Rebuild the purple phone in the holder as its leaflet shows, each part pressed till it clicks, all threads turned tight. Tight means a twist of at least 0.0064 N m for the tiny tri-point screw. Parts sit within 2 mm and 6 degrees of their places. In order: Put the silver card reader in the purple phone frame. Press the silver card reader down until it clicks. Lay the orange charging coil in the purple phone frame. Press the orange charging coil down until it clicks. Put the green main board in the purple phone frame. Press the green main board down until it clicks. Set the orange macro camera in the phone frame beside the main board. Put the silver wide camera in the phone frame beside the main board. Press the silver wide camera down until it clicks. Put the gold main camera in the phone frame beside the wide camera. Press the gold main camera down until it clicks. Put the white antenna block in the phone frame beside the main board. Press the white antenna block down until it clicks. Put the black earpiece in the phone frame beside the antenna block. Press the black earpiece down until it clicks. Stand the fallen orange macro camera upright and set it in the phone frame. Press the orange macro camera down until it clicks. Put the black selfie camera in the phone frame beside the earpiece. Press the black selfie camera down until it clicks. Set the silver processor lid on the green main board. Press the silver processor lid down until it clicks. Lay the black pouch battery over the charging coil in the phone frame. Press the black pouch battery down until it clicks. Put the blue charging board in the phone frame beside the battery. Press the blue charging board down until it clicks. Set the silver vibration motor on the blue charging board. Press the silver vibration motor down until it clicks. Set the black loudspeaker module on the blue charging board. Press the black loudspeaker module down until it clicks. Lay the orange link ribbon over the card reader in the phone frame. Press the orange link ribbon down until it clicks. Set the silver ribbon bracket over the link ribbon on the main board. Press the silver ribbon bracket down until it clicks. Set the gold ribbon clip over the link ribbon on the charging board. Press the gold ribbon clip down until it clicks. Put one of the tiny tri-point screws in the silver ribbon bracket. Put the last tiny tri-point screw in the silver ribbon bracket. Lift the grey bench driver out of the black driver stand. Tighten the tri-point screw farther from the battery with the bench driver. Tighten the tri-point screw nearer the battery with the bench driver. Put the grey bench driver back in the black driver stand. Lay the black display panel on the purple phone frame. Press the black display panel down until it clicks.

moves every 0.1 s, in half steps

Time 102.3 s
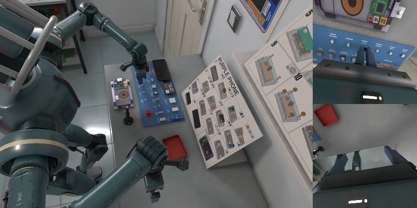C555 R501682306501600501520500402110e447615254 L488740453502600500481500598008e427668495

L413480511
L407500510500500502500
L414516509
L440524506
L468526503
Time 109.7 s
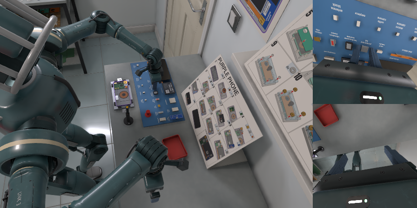C555 R501682306501600501520500402110e447615254 L507746451502600500480500598027e442673486

hold
L500500500500500500490
hold
hold
hold
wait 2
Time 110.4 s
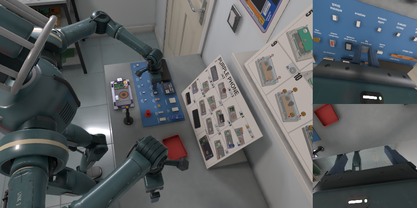C555 R501682306501600501520500402110e447615254 L507747451502600500480500598019e442673486

L500492500
L498484500
L490472501
L476464501
L450466499
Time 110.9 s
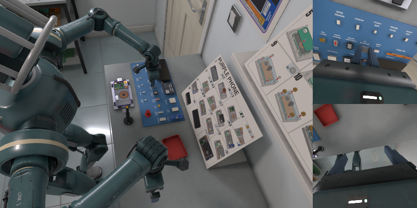C555 R501682306501600501520500402110e447615254 L503740451502600501480500598019e440671488

L428472502
L410484501
L401494500498500502500e429484536
L400502501
L403506500
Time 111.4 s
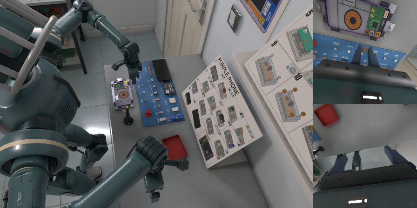C555 R501682306501600501520500402110e447615254 L478737451502600500480500598019e422667497

L414516501
L428524502
L454524501500502502500
L480522500
L492516499
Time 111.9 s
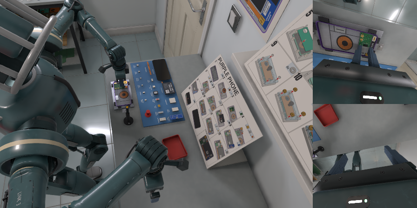C555 R501682306501600501520500402110e447615254 L464743452501600500481500598019e410667500

L498510500
hold
hold
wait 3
L500504500
L500508500
